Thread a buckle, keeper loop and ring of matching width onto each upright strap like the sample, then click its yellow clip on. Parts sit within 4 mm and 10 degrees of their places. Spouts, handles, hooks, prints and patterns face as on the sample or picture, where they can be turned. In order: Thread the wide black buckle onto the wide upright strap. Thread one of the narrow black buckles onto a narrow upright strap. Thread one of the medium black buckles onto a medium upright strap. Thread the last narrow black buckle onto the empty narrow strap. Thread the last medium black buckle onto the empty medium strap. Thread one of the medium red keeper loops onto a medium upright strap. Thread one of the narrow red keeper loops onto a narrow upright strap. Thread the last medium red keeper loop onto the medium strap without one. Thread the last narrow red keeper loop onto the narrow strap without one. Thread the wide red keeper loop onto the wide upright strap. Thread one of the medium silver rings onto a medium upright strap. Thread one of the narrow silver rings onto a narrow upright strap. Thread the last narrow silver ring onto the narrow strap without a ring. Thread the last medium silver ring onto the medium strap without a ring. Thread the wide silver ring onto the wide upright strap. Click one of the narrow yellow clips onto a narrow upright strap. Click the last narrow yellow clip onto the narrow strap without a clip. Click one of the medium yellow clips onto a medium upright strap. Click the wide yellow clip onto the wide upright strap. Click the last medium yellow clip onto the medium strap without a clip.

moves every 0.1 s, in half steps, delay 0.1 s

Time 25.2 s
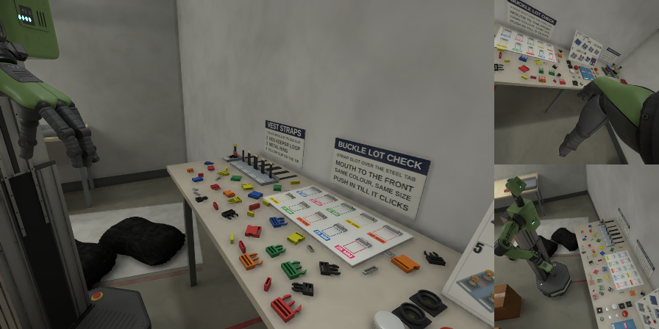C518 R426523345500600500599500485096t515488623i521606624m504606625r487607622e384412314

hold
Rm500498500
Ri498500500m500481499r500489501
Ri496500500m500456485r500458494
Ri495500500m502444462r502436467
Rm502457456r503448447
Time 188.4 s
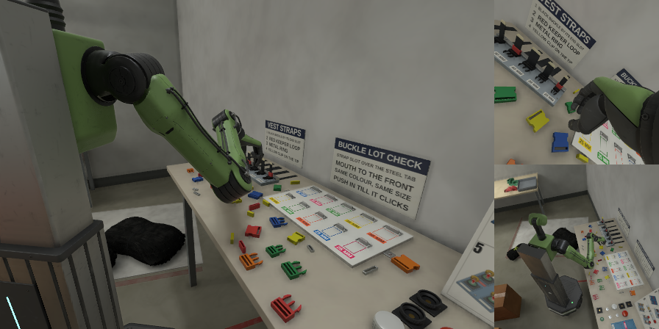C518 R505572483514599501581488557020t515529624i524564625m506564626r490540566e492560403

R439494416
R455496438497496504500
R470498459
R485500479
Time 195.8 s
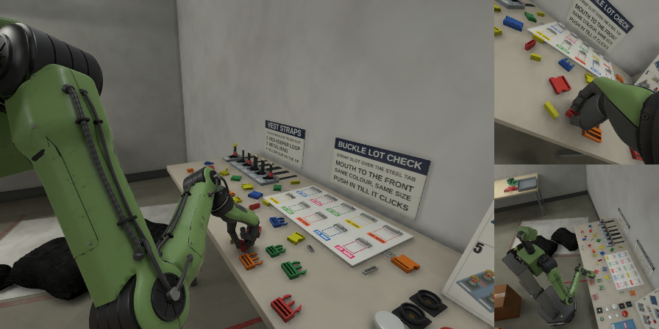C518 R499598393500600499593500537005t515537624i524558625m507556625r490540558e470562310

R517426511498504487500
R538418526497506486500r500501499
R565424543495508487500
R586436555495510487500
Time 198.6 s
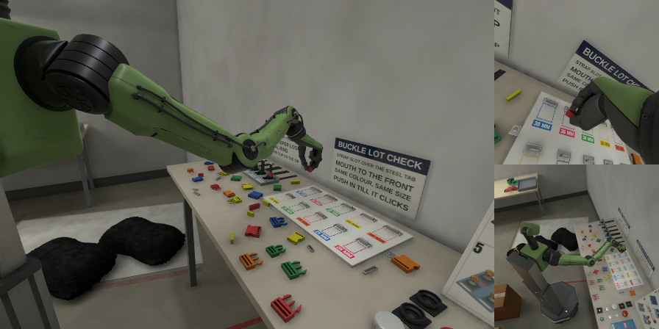C518 R558569477506600501595494531005t515537624i524558625m507556625r490543556e496538402

B531502568
R497498499500500500500 B528502563
B523502553
R501498497 B517501540
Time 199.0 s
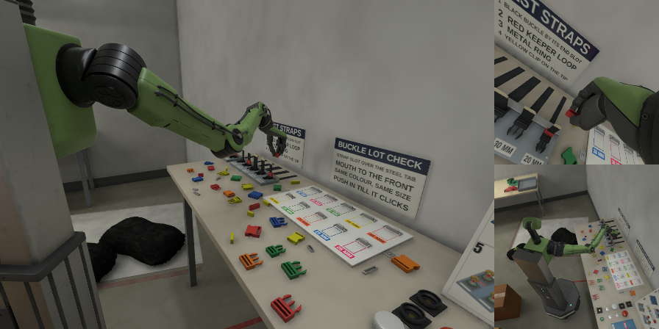C518 R531569522505600501587495550005t515537624i524558625m507556625r490543556e485538436

R502498495 B511501524
B505501509
R504498495m499493497
hold
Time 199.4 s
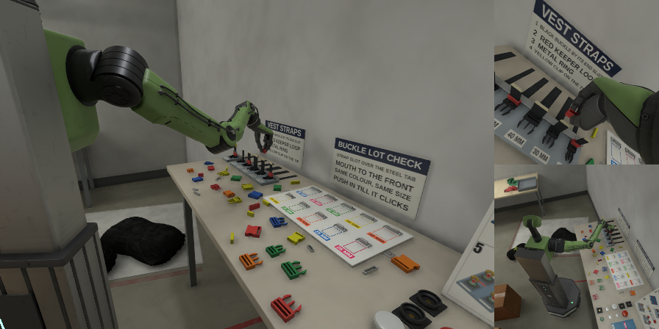C518 R521569534506600502583494555005t515537624i524558625m507556625r490543556e479538449

hold
hold
hold
hold
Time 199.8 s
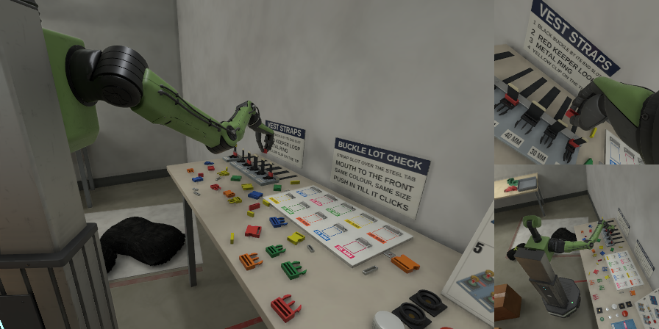C518 R522569533506600502584494555005t515537624i524558625m506556626r490543556e479538448

hold
R496510500 B500500500
R494522501503500501500
R495528503
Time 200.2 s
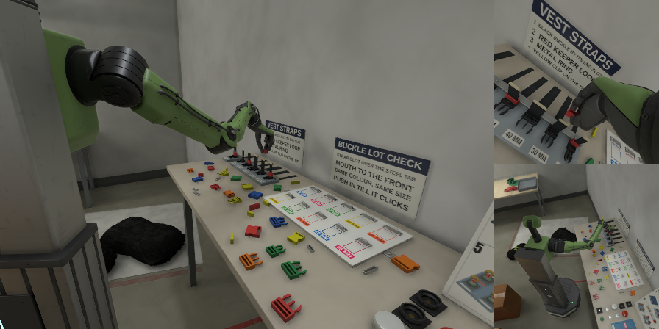C518 R521571533505600502584494555005t515537624i524558625m506556626r490543556e479538448

R496524502503500501500
R497514499
R497504499
R498500501
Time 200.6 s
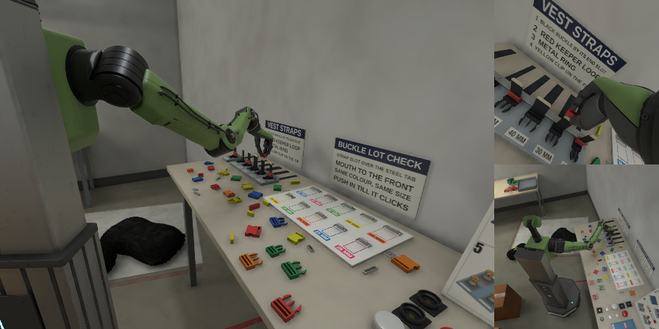C518 R521575534505600504584494554005t515537624i524558625m506556626r490543556e479540447

hold
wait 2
R500504500
R502510499502500499500
R499514498t501513496i498493497
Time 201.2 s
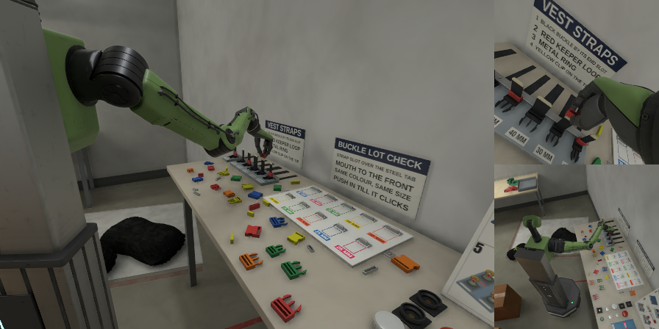C518 R521576534505600504584494555005t515537624i524558625m506556626r490543556e478540447

R500514500
R500520500
R500526500500500500500
R500536500501500502500
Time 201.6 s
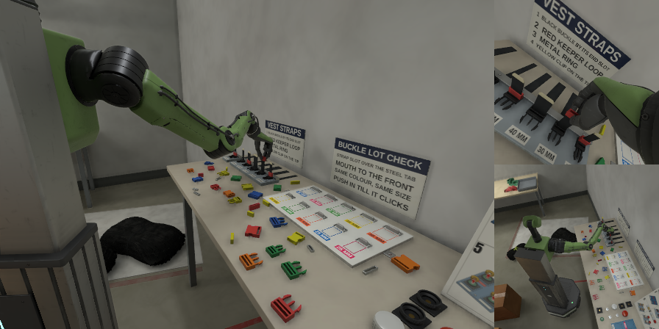C518 R521580534505600505583493555005t514537624i523557625m506556625r490543556e478542446

R500542500499500503500
R500546500499500503500
R500542500501500502500
R500534500501500502500
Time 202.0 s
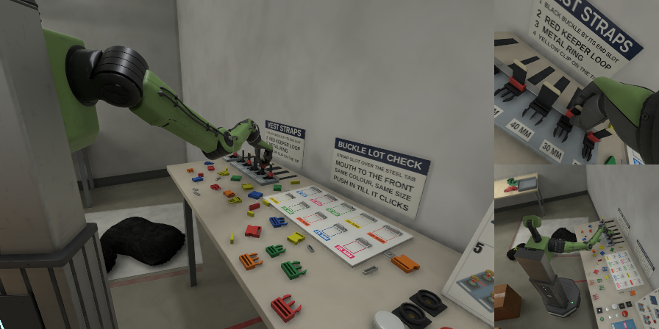C518 R521589534503600504583495555005t514537624i523557625m506556625r490543556e477543447

R500522500
R500510500
R499502498500500500500
hold
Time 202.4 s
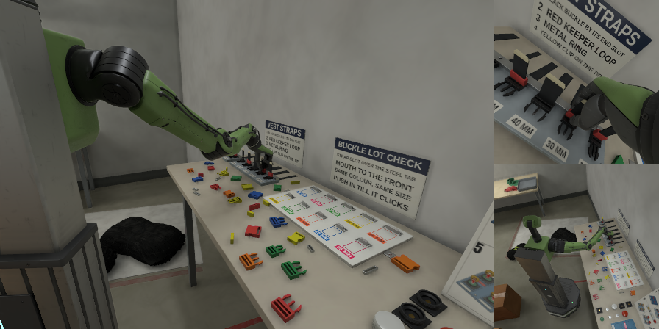C518 R521593534502600505583496555005t514537624i523557625m506556625r490543556e476543447

R500500500
Rt501510497i500495499m500495498
R500498500t500504499i500498499m500498499
Rt500499500i500501500m500501500
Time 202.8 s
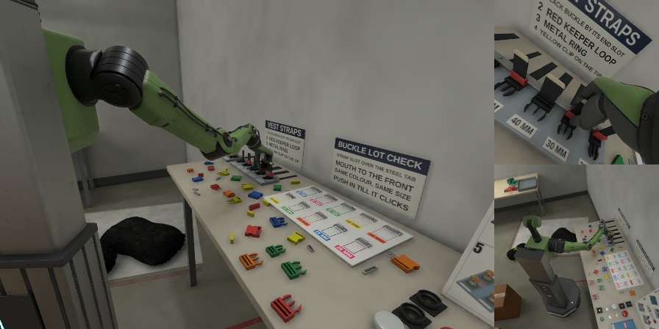C518 R521593534502600505583496555005t514537624i524558625m506556626r490543556e476543447

R500498500t500498500i499502500m500502500
R500496500t500497500i500504500m500503500
R500488500t500496500i500504500m500504500
R500476500499500498500t500494500i500505500m500506500r500498504
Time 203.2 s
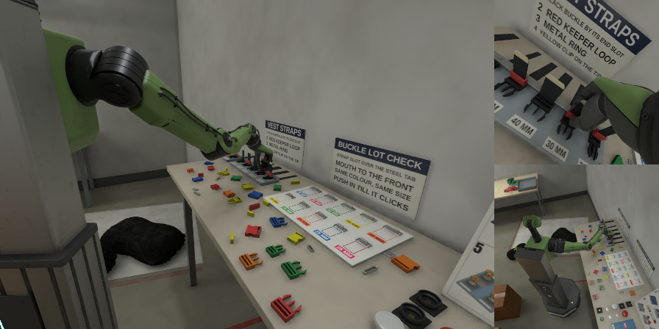C518 R521593534502600505583496555011t514534625i523560625m506559626r490543556e476543447

R498460501t501495500r500497506
R498448501499502498500t501497500r500498508
R500454500499502498500
R500466500499500498500r500500504
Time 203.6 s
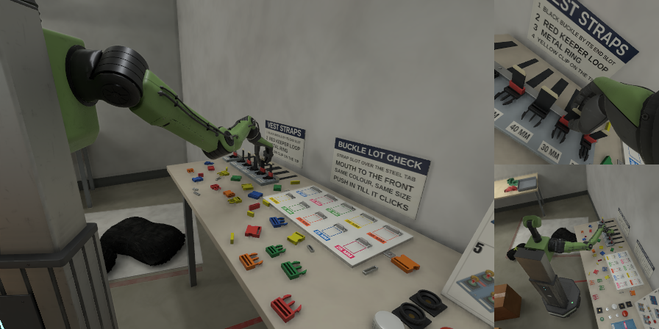C518 R521583534503600504584495554020t515529625i523565625m506564626r490540562e477542447

R500482500
Rr500500502
Ri501500500
hold
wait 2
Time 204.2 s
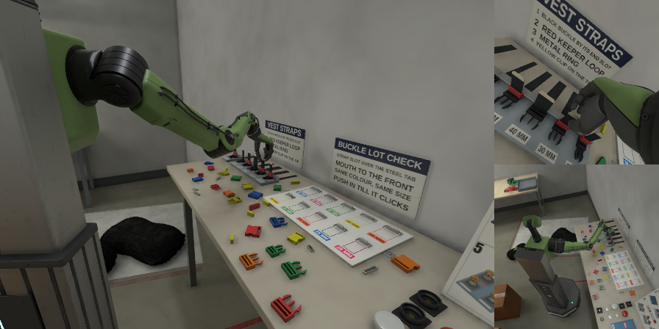C518 R521580534504600504584494554021t515529625i524565625m506565626r490540566e478541447

hold
R499502498
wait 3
Rt500499500i500502501m500499499
Rt500491502i499512503m499491493
Rt500476502i498524503m499481476
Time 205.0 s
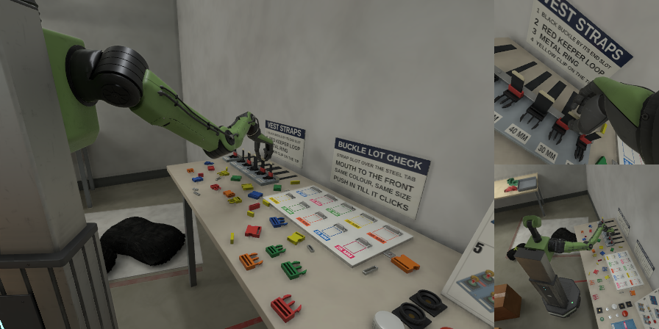C518 R521581534504600504584494554021t515528625i524566626m506564625r490540566e478541447

Rt500467500i495534499m500482462
Rt500468497i492529496m501490461
Ri494518495m501497473
Rt500490497i496507497
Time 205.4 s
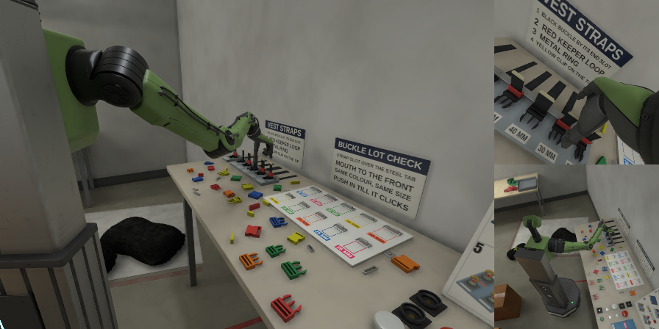C518 R521581533504600504584494554064t515494625i518601625m506544583r490540566e478541447

Rm500499495
Ri499503499m500500498
hold
hold
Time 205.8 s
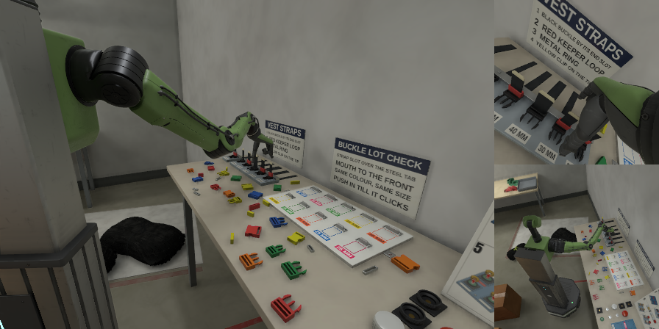C518 R521581534504600504584494554070t515488623i515603625m506544575r490540566e478541447

hold
R500482500t500513502i500492502
R501464497499502498500t500517502i500489502
R511452481503516501500t500516501i500488501
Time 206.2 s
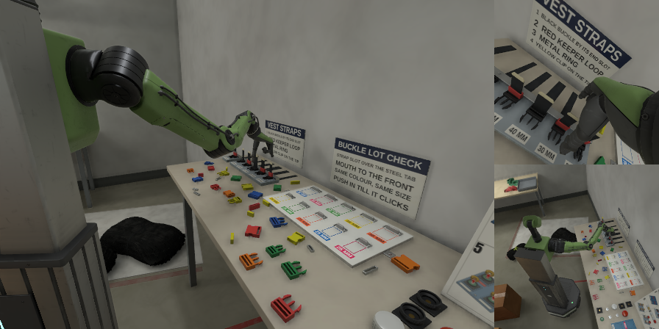C518 R521578534504600504584494554064t515494624i515601625m506544575r490540566e478541447

R521454462508532503500t500511500i500489500
R534474443515546503500t500511500i500490500
R541496430520558503500t500514500i500489500
R541504423523562502500t500512500i500489500
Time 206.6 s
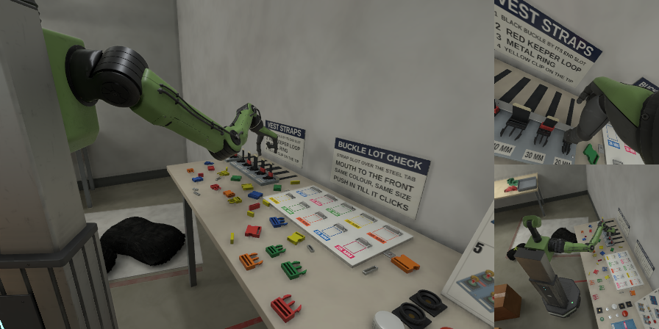C518 R527571524504599511596493529040t515510625i515586626m506544575r490540566e483541442

R537500423524562499500t500503500i500490500
R532496430525556496500t500502500i500495500
R525492440524548494500t500501500i500496500
R518492455518534495500i500496499m500500499
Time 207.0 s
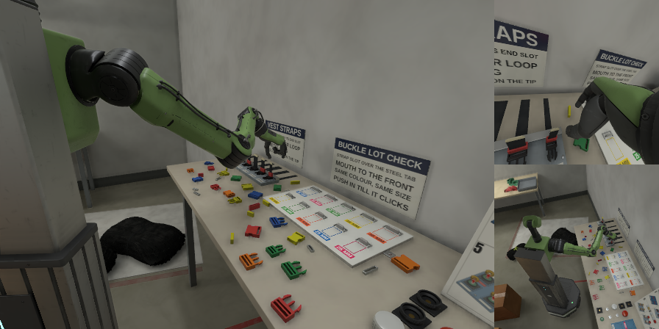C518 R535570509514595526598490484027t515518625i515576626m506544575r490540566e491543429

R511494470512522496500t501507499i501490499m500500497r500500498
R505496484505512497500t500502499i500497499m500500499r500501500
Rt500500499i499501500m500500501r500500501
Rt500497500r500500501
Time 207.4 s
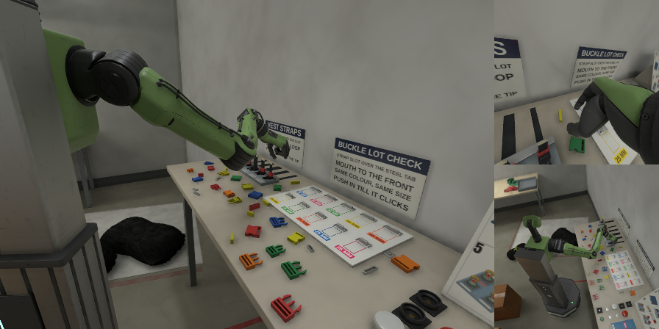C518 R537569504521593531594490468019t515522624i516570625m506544573r490541565e494543424

hold
B500500501
Ri500501500 B497500507
B492500518
B486500532
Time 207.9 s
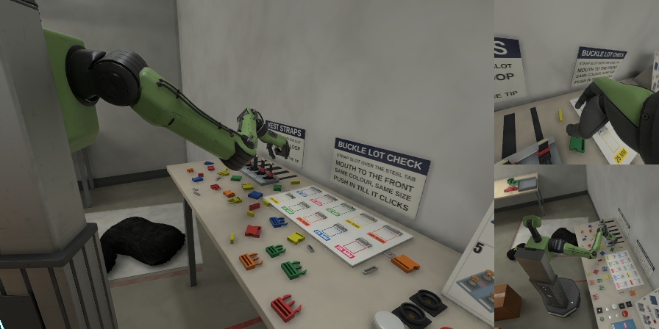C518 R537569504520593531595490469023t515520624i515573625m506544574r490540566e494543424

R497498499 B481499544
B476499555
B473498562
R497498499500500500500 B470498568
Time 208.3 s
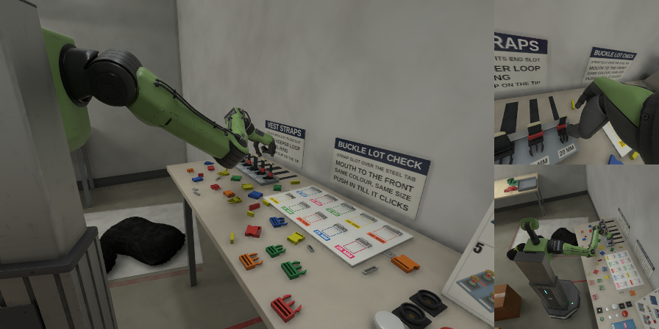C518 R520569514516593534598490481024t515520624i515574625m506544574r490540566e488543429

B468498572
B467498574
R500500500 B468498574
B469498571
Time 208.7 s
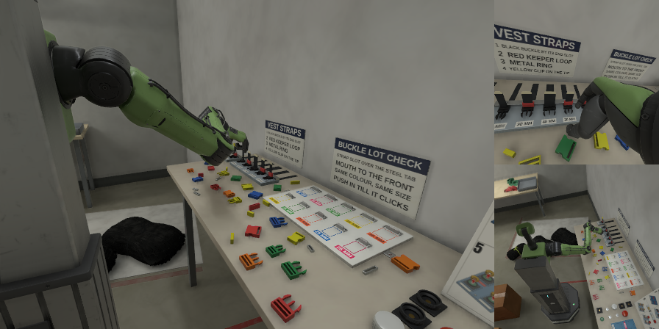C518 R488569524508593536599490503024t515520624i515574625m506544574r490540566e476543435

B471498566
B475498558
R500500500 B479498548
B483499537
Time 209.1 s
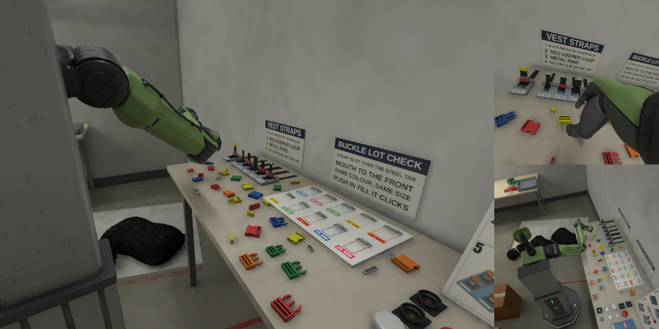C518 R457569528500593537597490523024t515520624i515574625m506544574r490540566e463543438

R501502502 B489499524
B495499512
R501502502
hold
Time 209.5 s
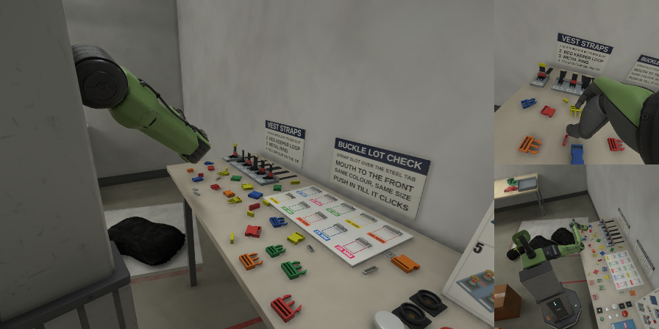C518 R445569528498593537594490531024t515520624i515574625m506544574r490540566e458543439

R500500500
hold
hold
hold
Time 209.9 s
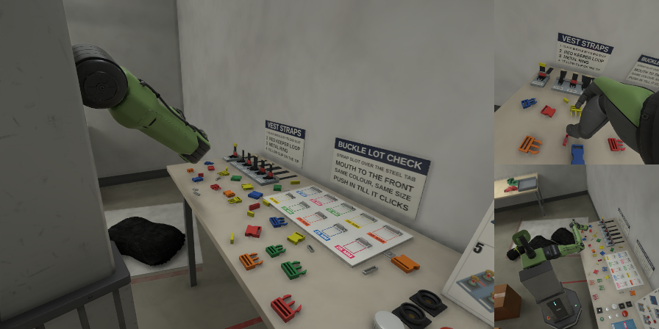C518 R445569528498593537594490531024t515520624i515574625m506544574r490540566e458543439

R500502500 B500500500
R500514500
R500530500499500503500
R500550500500502504500
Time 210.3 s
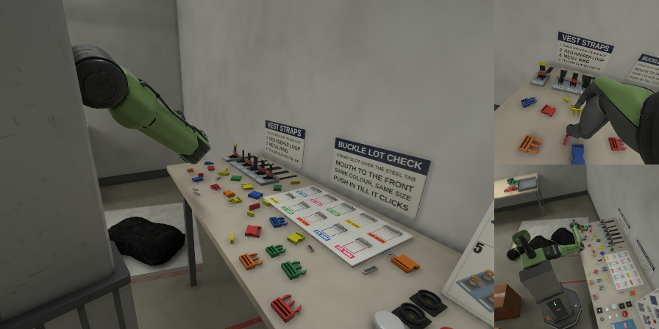C518 R445572528497593537594490531024t515520624i515574625m506544574r490540566e458543439

R502566499499504507500
R502574499500502509500
R502572499501498506500
R502556499500496504500
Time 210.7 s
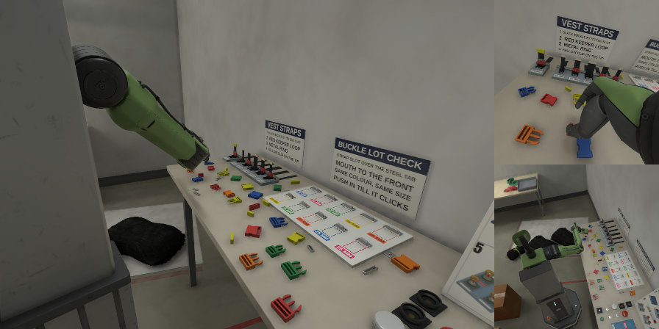C518 R445586528493593537595496530024t515520624i515574625m506544574r490540566e457547436

R500536500
R500518500
R500506500500500500500
hold
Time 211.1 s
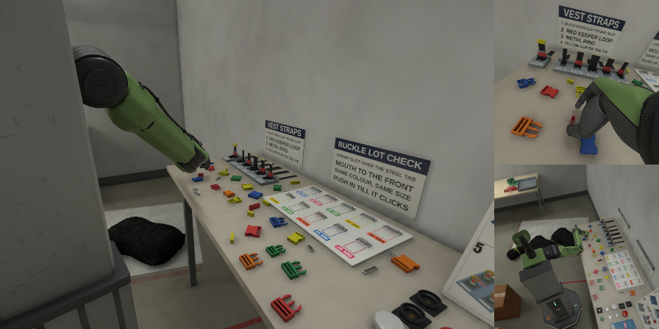C518 R446593528490593536595498532024t515520624i515574625m506544574r490540566e456549434

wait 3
R498508501501500502500
R498516501501498502500
R500522500
R500524500498498501500
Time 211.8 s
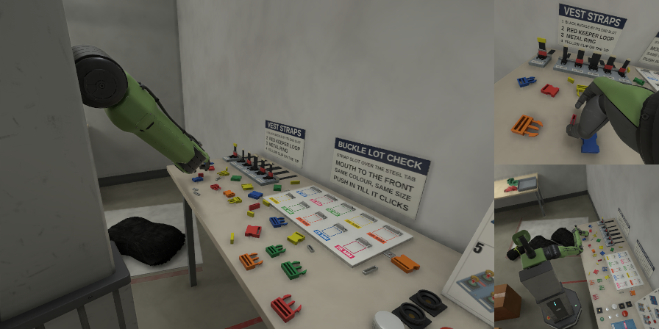C518 R445595529489592536595498532024t515520624i515574625m506544574r490540566e456550434

R500520500499498503500
R500514500
R500508500
hold
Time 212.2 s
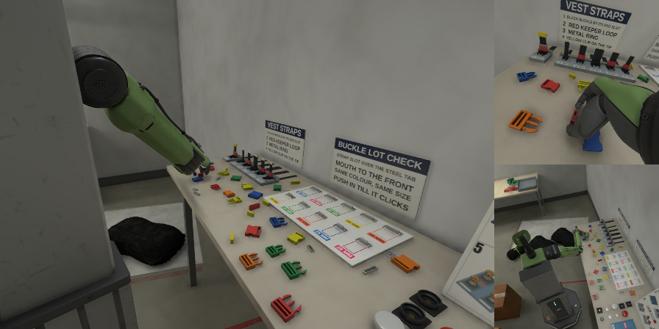C518 R445599529488593536594500534024t515520624i515574625m506544574r490540566e455551433

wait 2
Rt500505500i500496500
hold
Ri500496500
Rt500503500i500496500
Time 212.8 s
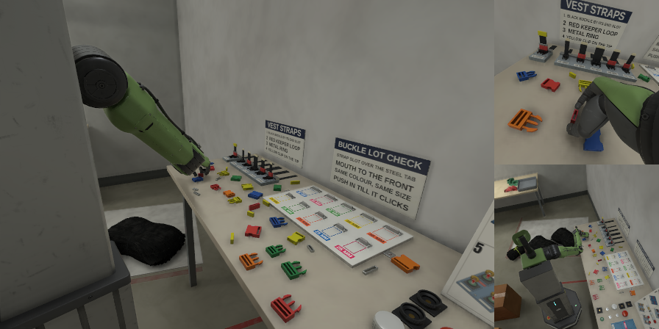C518 R445600529487593536594500534020t515523624i515571625m506544574r490540566e455551433

Rt500503500i500496500
Ri500496500
Rt500503500i500496500
Rt500503500i500496500
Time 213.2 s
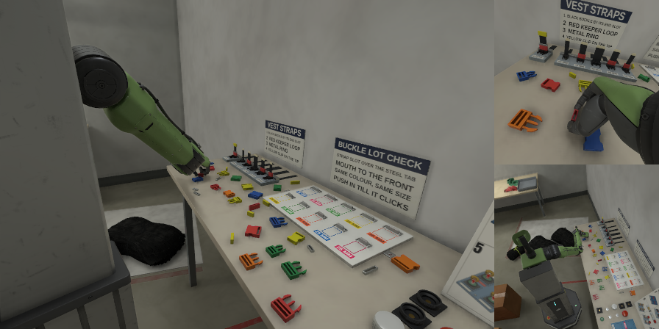C518 R445600529487593536594500534014t515526624i515567625m506544574r490540566e455551433

Rt500503500i500495500
Ri500497499
Rt500509498i501491497m500500497r500500498
Rt501515496i502485495r500500497
Rt501517495i502485495m500500497
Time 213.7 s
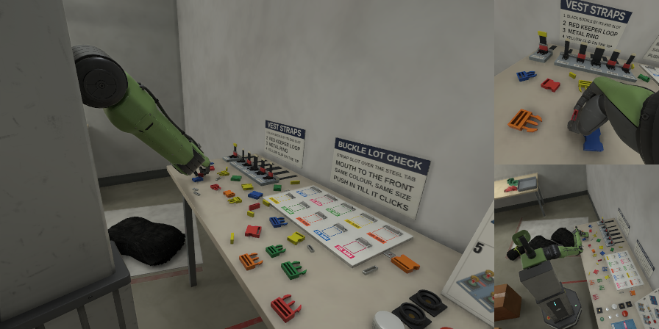C518 R445600529487593536594500534012t515527624i515564625m506544574r490540566e455551433

Rt501517495i502484495m500500497r500500497
Rm500500497r500500497
Rm500500497
Rm500500497r500500497
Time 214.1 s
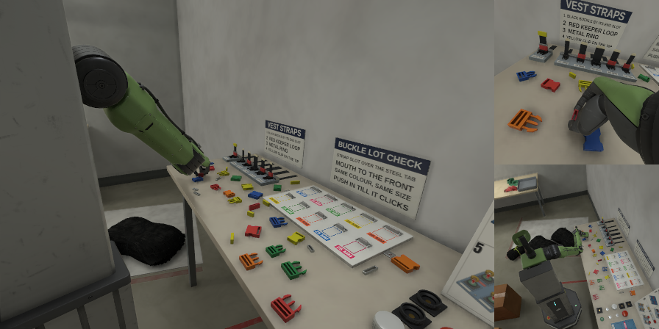C518 R445600529487593536594500534010t515528624i515563625m506544570r490540562e455551433

R499496498
R499482498m500500497r500501497e500482500
R500466500e500464500
R500456500t502517495m500500497r500501498e500456500
